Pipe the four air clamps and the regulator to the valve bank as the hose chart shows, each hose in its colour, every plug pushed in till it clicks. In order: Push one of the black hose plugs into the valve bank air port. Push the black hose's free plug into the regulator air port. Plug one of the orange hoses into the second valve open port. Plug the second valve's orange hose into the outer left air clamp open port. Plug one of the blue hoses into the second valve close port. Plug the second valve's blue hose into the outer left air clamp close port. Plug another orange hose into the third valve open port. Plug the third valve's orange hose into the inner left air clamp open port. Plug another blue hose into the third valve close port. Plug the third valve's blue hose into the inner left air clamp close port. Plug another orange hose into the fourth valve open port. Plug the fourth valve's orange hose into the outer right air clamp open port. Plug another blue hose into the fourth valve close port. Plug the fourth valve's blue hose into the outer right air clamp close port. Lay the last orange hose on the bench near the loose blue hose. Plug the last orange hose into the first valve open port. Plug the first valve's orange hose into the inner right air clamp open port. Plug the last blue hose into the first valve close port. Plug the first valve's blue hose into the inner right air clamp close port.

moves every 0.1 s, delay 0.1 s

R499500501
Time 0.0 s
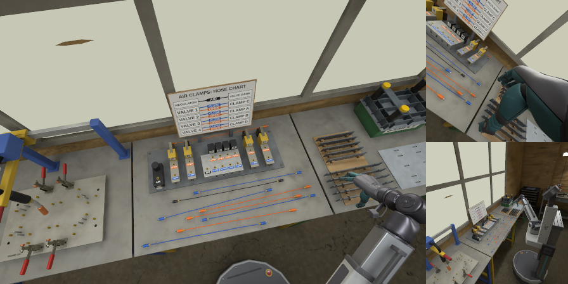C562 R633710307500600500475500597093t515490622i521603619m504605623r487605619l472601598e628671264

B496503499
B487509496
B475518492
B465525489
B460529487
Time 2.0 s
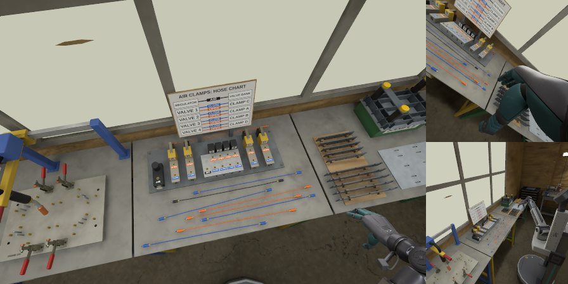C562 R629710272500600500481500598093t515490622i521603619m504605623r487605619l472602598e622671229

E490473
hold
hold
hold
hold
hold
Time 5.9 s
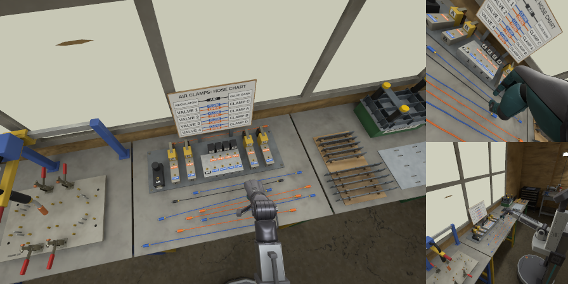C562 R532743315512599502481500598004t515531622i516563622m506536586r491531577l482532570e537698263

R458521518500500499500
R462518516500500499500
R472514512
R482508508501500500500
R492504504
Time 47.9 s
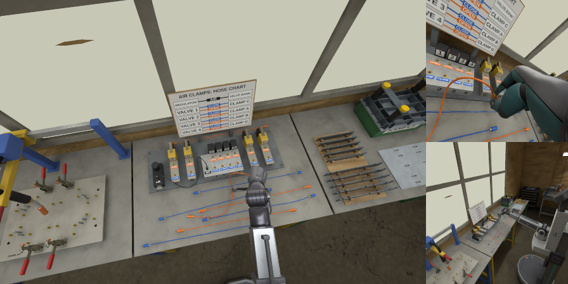C562 R536742336495598519532484593000t514537621i516559622m507533570r492529565l483531557e535702275

R459501526504506516500
R465501532503506516500
R470502537503506516500
R475503539503505515500
R477502541504505514500
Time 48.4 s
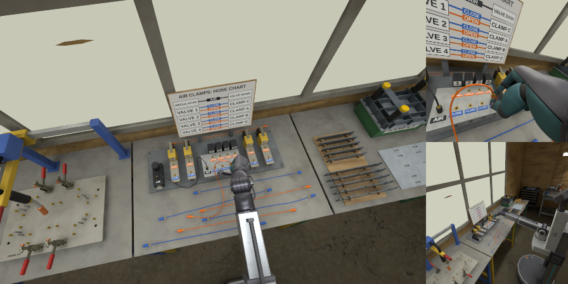C562 R517743354470592527546489588000t514537621i516559622m507533570r492529565l483531557e525705290

R478502542504506514500
R478504542503506515500
R481510536503506514500
R486520528503505512500
R492528518503504510500
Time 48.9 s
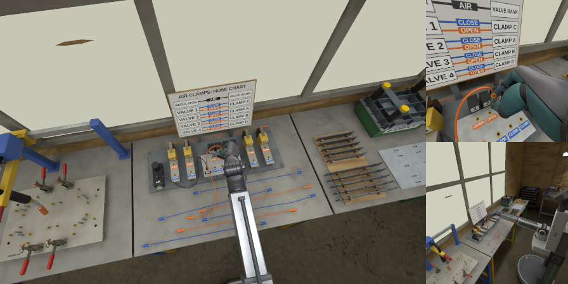C562 R506747374452580536557497582000t514537621i516559622m507533570r492529565l483531557e520712307

R498533508502503508500
R501530501502502505500
R502522499501502503500t504517493i503483495
R502513499501501502500t503511496i502490497l501500500
R501505500t502510496i501492498
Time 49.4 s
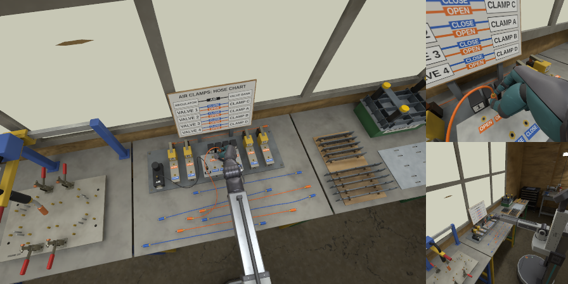C562 R505760376447574541560500580000t515536621i517559622m507533570r492529564l483531556e521725307

R501501500500500500500
hold
hold
hold
hold
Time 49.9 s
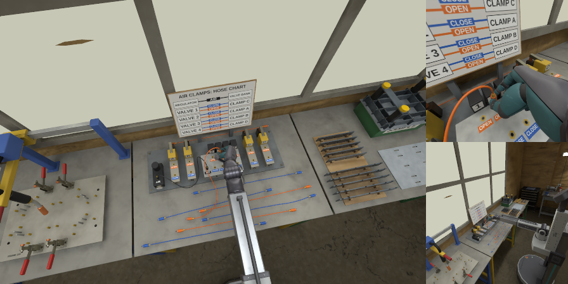C562 R505761376447574541560500580000t515536621i516559622m507533570r492529564l483531556e521726307

R501506501499500501500
R502511501
R503515500498500501500
R503515500
R502512501499500501500
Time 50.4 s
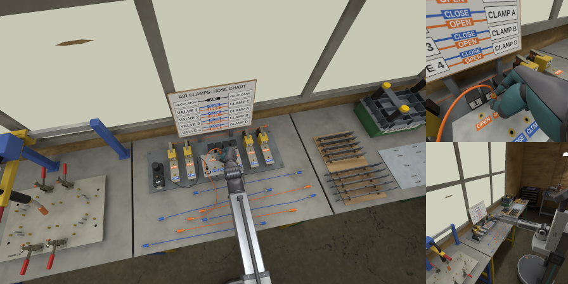C562 R506766376445574539560502580000t515536621i516559622m507533570r492528564l483531556e522730308

R501508500
R501506500
R501505500
hold
Rt502513495i502490497
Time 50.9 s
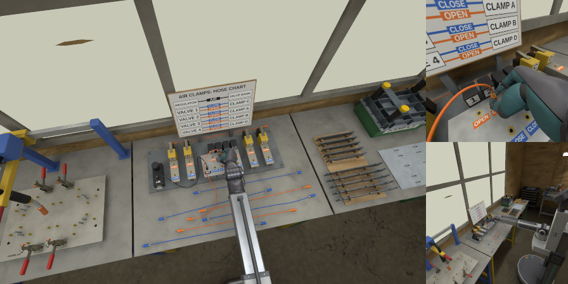C562 R506769376445574539560503580000t515536621i516559622m507533570r492528564l483531556e522733308

Rt502515494i502488497
Rt502516493i502485495
Rt502518493i503483495
Rt502519492i503481494
Rt502520491i503480493
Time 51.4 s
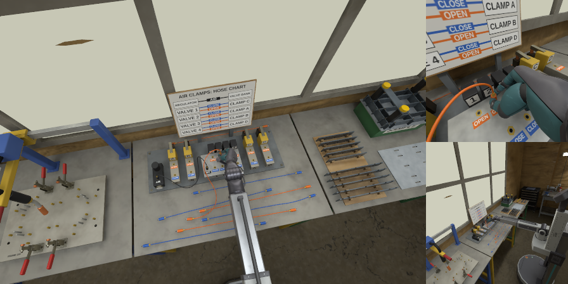C562 R506769376445574539560503580000t515536621i517559622m507533570r492529564l483531556e522733308

Rt502521490
hold
hold
R500503501
R499505501500500499500
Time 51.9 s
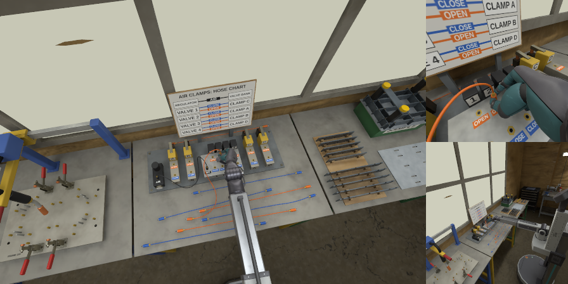C562 R506769376445574539560503580000t515538620i517560622m507533570r492529564l483531556e522733308

R499507501
R500509501
R500509501
R499510501
R499508501
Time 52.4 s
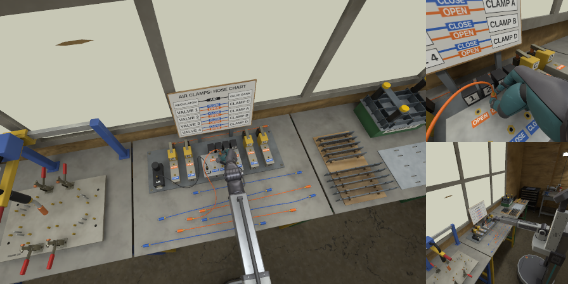C562 R506771376445574539560502580000t516538620i517560622m507533570r492529564l483531556e522735308

hold
Rt501519492
hold
Rt501514494i502484495l500500501
R499505502t500505498i500495499r500500499l500500501
R499503501t500500499i500501500r501500500l501500500
